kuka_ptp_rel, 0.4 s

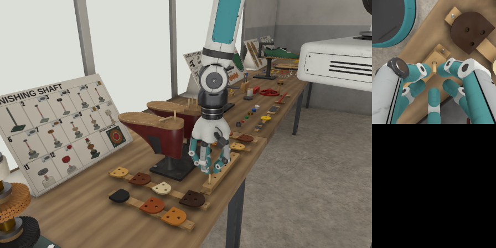R joints -47 50 121 0 10 43, 336 295 78, 0 0 -100, 100 7 0, 26, tips 0 -21 146, 20 -6 146, 12 17 146, -12 17 147, -20 -6 147. Torso joints 836. Camera -109 771 464, 70 -61 -37, -66 -75 -1

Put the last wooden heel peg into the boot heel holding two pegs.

PTP_REL {A1 -0.08, A2 4.49, A3 -2.35, A4 -0.12, A5 -2.14, A6 0.20}
GRIP(15.3)
SET_thumb({thumb_x 0.0, thumb_y 3.6, thumb_z -0.3})
SET_index({index_x -5.5, index_y 1.6, index_z -0.2})
SET_middle({middle_x -2.9, middle_y -3.9, middle_z -0.1})
SET_ring({ring_x 3.8, ring_y -5.1, ring_z -0.3})
SET_little({little_x 5.4, little_y 1.0, little_z -0.3})
